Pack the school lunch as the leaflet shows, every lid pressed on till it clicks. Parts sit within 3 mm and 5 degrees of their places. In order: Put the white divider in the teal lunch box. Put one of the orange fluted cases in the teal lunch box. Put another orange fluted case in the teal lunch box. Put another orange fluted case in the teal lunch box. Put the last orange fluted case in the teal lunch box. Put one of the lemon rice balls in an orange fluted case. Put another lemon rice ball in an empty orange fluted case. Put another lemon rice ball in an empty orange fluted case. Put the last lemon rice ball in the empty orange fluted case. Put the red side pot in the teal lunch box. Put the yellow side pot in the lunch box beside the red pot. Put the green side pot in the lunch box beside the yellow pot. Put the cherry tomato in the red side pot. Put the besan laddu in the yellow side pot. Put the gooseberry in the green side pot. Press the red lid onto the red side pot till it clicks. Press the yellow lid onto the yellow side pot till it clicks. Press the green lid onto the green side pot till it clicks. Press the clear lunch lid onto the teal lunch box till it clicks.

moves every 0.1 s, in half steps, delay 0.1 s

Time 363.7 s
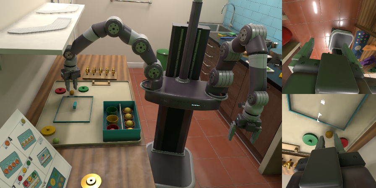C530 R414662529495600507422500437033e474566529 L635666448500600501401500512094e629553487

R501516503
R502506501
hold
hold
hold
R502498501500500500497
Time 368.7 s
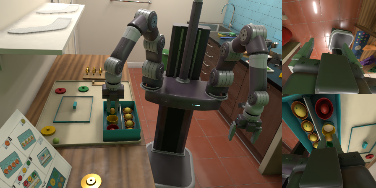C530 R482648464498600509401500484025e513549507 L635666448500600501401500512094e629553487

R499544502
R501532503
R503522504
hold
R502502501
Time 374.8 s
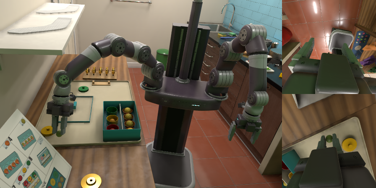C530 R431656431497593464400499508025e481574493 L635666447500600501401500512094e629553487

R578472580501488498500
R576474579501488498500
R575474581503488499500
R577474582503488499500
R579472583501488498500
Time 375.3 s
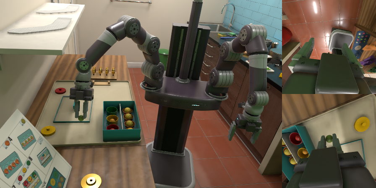C530 R451649451500593463400499499025e496557507 L635666448500600501401500512094e629553487

R578472580501488498500
R574478579503488499500
R571488577503490499500
R564498569501492498500
R554504557501492498500
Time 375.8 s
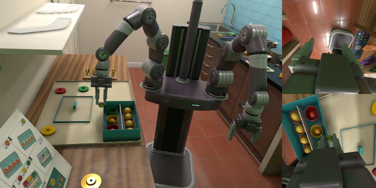C530 R470643471503593464401499489025e513547522 L635666448500600501401500512094e629553487

R541506543503492499500
R527504527
R514502516
R507502508
R503500504501498498500
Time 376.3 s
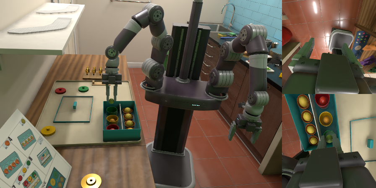C530 R479644481505593464401499485025e521546528 L635666448500600501401500512094e629553487

hold
hold
hold
hold
hold
R503522499
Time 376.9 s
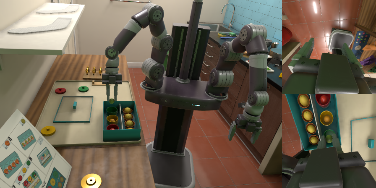C530 R479644481506593465401500484025e521546528 L635666448500600501401500512094e629553487

R504544497e472506484
R503552499e463504476 Le500498500
R500544500e465506480
R501532503e476508485
R502522501e487508491
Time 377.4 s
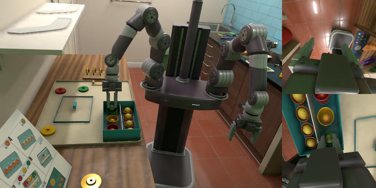C530 R480655481506593465401500484024e514547524 L635666448500600501401500512094e629552487

R502510501e493504496
Re498502499
hold
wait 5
R499500502500500500506
hold
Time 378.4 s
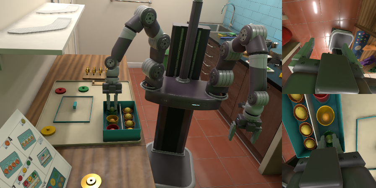C530 R480657481506593464401500484025e512548523 L635666448500600501401500512094e629553487

R500498500
hold
R500484500
R499456502e522478514 Le499500502
R486440511500506500500
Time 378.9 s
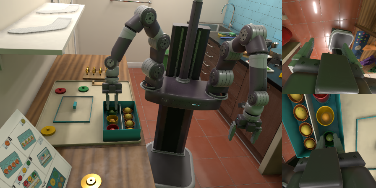C530 R480655481506593465401500484031e514547524 L635666448500600501401500512094e629553487

R459444526502516501500
R435464543503524499500
R418484555504528497500
R409500559504530497500
R408510561505534498500
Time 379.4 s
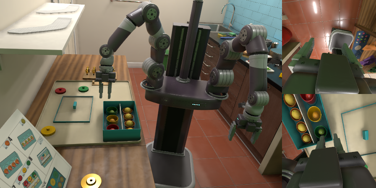C530 R465645490501594465400501501031e511545527 L635666448500600501401500512094e629553487

R407514563507536499500
R404514565507536499500
R402514564504536500500
R404514565504536500500
R403514567506536501500
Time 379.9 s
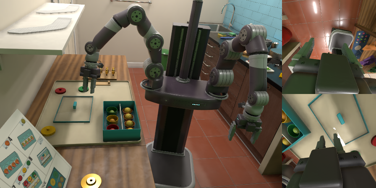C530 R441648505493595470405503532031e496550530 L635666448500600501401500512094e629553487

R403514567506536501500
R404516565504538500500
R402514564504538500500
R405514563504536500500
R410512562506534501500
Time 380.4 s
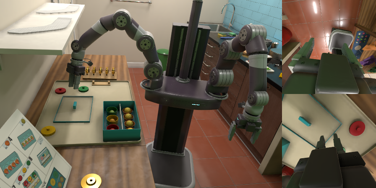C530 R418651520487596477418502558031e482557533 L635666448500600501401500512094e629553487

R421512554504530500500
R436510546504524500500
R451506534504518502500
R466502523504514502500
R482502513
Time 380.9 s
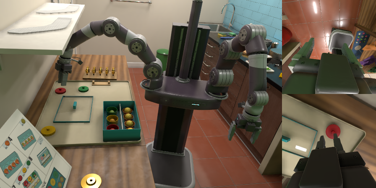C530 R398654533483597485435500576031e469569538 L635666448500600501401500512094e629553487

R493500505499504502500
R499498502
hold
hold
hold
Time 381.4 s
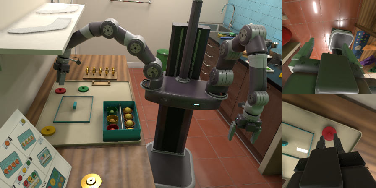C530 R396655535482597485437500578031e469570538 L635666448500600501401500512094e629553487

R497516496502500501493e496520498 Le498508513
R496532495
R495538493
R496530495
R497526496
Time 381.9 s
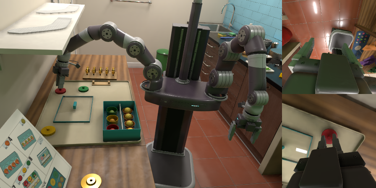C530 R395662533482597486437500578024e466575538 L635666448500600501401500512094e629554489

R499516497
R501508498
hold
R502498501
hold
R502498501500500500491
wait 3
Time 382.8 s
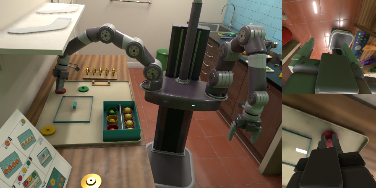C530 R394664533482597486437500578024e465576537 L635666448500600501401500512094e629554489

hold
R502498501500500500493
hold
hold
R503494499
R507472495500500500494
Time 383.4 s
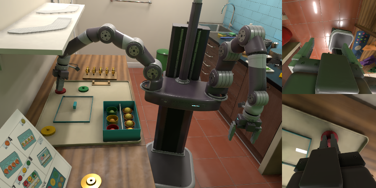C530 R394664533482597486437500578014e465576537 L635666448500600501401500512094e629554489

R514450487500498500500
R539452464500488500500
R562468440500478500500
R577478425500472500500
R581480420499472497500
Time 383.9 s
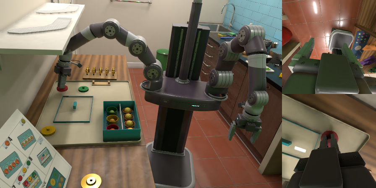C530 R403656524483597485430499571014e475565532 L635666448500600501401500512094e629554489

R582482419499472497500
R585482418499472497500
R585482418498472499500
R584482419498472499500
R583480417499472497500
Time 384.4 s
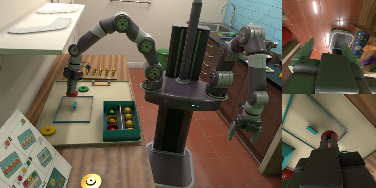C530 R425651503487597481414499552014e489556524 L635666448500600501401500512094e628554489

R585480418499472497500
R585482418499472497500
R585482418498472499500
R585482418498472499500
R584482419498472499500
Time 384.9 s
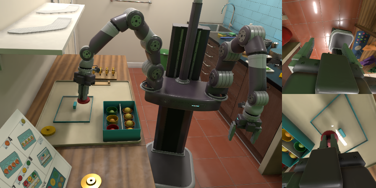C530 R444647484492598479405499532014e499551519 L635666448500600501401500512094e628554489

R581482420499472497500
R581484420499472497500
R581490420499474497500
R582494419496474498500
R580498422496474498500
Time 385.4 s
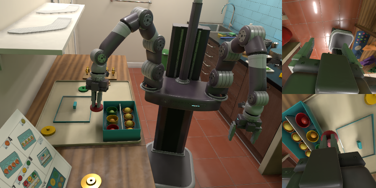C530 R467644462498598479400499506014e510549513 L635666448500600501401500512094e628554489

R576500427498474499500
R566502437498478499500
R553504449498482499500
R536504465498488499500
R525502477498492499500
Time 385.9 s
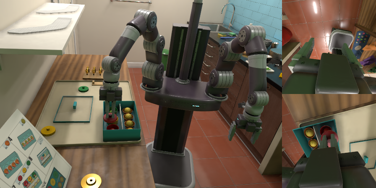C530 R484645446502598478401499486014e513551506 L635666447500600501401500512094e629554489

hold
R504500497
hold
hold
hold
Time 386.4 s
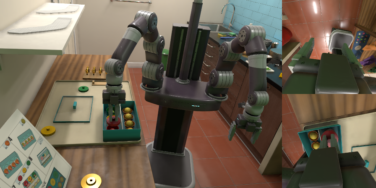C530 R486645443503597478401500484014e513551505 L635666448500600501401500512094e629554489

R501496503
hold
hold
hold
R498520504
R496538507
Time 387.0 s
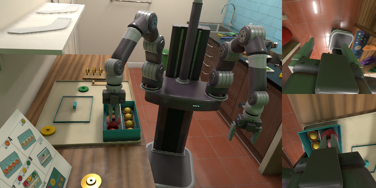C530 R486645443503597478401499484014e513551505 L635666447500600501401500512094e629554489

R497540505
R498532504
R501524503
R501522503
R501520503
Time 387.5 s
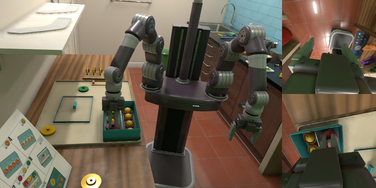C530 R485655444503597478401500484014e510554502 L635666447500600501401500512094e629554489

R499520502
R501520503
R501526503
R501526503
hold
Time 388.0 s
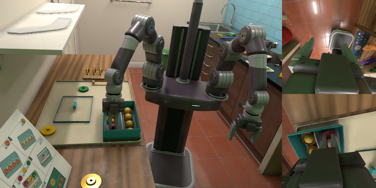C530 R485657444503597477401499484014e509555500 L636666448500600501401499512094e629554488

hold
R501510503
R501496503
R502488501
R502480501
hold
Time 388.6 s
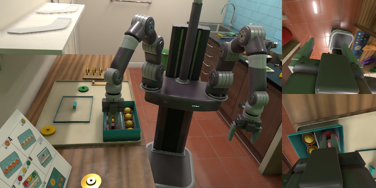C530 R485656444503597478401500484014e510554501 L635666447500600501401500512094e629554489

hold
hold
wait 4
R501498503
R500498504
hold
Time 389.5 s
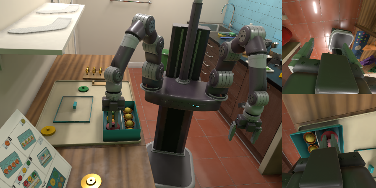C530 R485654444503597478401500484014e510554502 L635666447500600501401500512094e629554489

hold
hold
R502504501
R502510501
R501510503
R499508502
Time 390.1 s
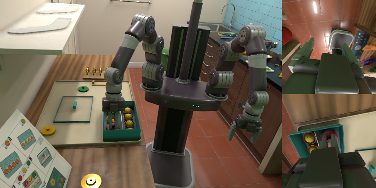C530 R485656444503597478401500484014e510554501 L635666447500600501401500512094e629554489

hold
hold
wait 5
R501500503500500500510
hold
hold
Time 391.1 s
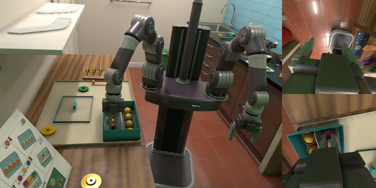C530 R485657444503597478401499484022e510555501 L635666448500600501401500512094e629554489

hold
R500486500
R500460500
R484442501498504499500
R453444503498510499500
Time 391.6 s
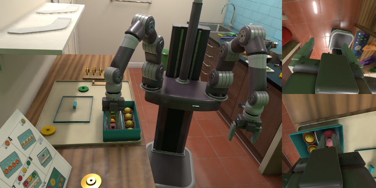C530 R485652444503597478401500484024e511552504 L635666447500600501401500512094e629554489

R424462504498516499500
R402484502497518501500
R391500502497520501500
R388512503497524501500
R388516503496526503500
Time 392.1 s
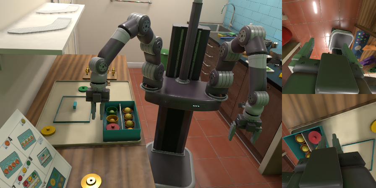C530 R463646444501597476400500499024e500556502 L635666447500600501401500512094e629554489

R390518504496524503500
R390518504496524503500
R391518502496524503500
R394520502496524503500
R398518502496522503500
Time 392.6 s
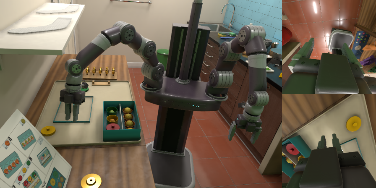C530 R434651444495596474402500521024e484568498 L635666448500600501401500512094e629554489

R411516504496518503500
R427512503496516503500
R445508503496512503500
R463504501499508502500
R479502501499506502500
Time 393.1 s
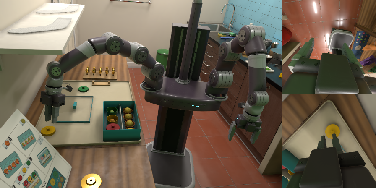C530 R414654445491596473406501534024e473579497 L635666448500600501401500512094e629554489

hold
hold
hold
hold
hold
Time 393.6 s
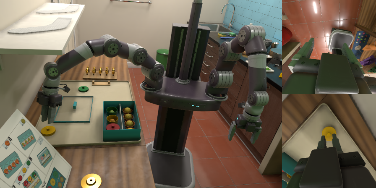C530 R412655445490596473407500536024e473579497 L635666448500600501401500512094e629554489

hold
hold
R504496502
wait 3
R502514496
R500530491
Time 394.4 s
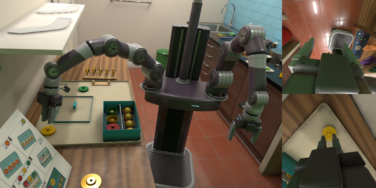C530 R412656444489596473407500536024e473580496 L635666448500600501401500512094e629554489

R499536488
R498530490
R498522495
R501514498
R503506499
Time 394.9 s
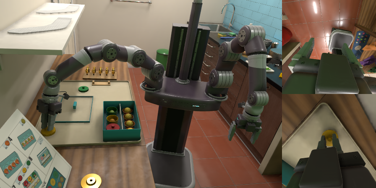C530 R412663442490596473407500536024e471584494 L635666448500600501401500512094e629554489

hold
hold
hold
R501496503500498500491
hold
hold
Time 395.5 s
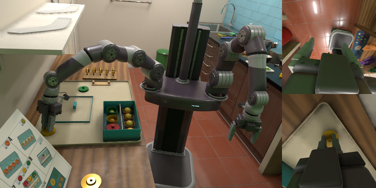C530 R412664442490596473407500535015e471585494 L635666448500600501401500512094e629554489

R502498501500500500493
hold
hold
R502482501
R504456502500500500494
R523442507499496502500
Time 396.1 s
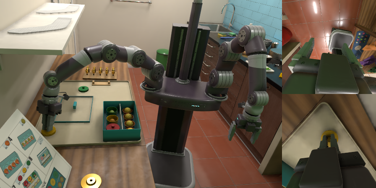C530 R412662442490596473406500535014e472584494 L635666447500600501401500512094e629554489

R558448518500488500500
R587460527500482500500
R603466531501478498500
R608472531501478498500
R607476532501478498500
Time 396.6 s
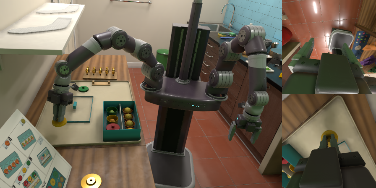C530 R430651447493595471403499523014e486565501 L635666448500600501401500512094e629554489

R607476532501476498500
R609474533503476499500
R609474533503476499500
R608476531501476498500
R603480531502476496500
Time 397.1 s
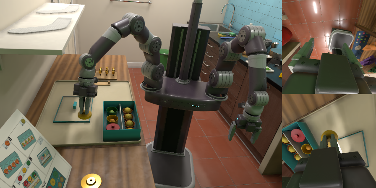C530 R457645455498595470400499503014e504552511 L635666448500600501401500512094e629554489

R597488530502476496500
R585496528501480498500
R571504523501486498500
R554508517501490498500
R537506512501492498500
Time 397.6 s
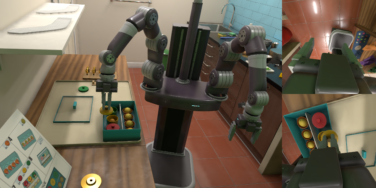C530 R477643461503596471401499488014e514548518 L635666448500600501401500512094e629554489

R521504506e507494504
Re501496498
hold
hold
hold
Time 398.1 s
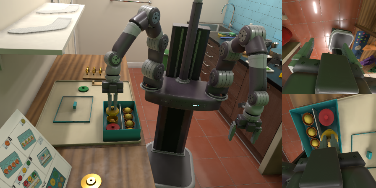C530 R482645463505596471401500484014e516547519 L635666448500600501401500512094e629554488

R501498503
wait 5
R499500502
hold
hold
hold
R502520501
R503540499
